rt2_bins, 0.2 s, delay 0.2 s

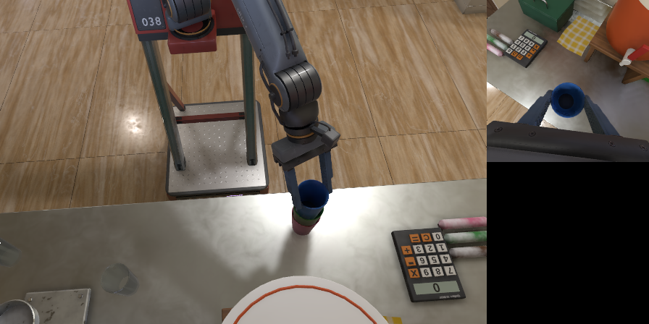R 720 294 214, 41 18 -89, 40 -92 0, 72. Camera 1038 138 938, -50 0 -87, 6 100 -3

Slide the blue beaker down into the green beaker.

0 128 128 121 128 128 128 120
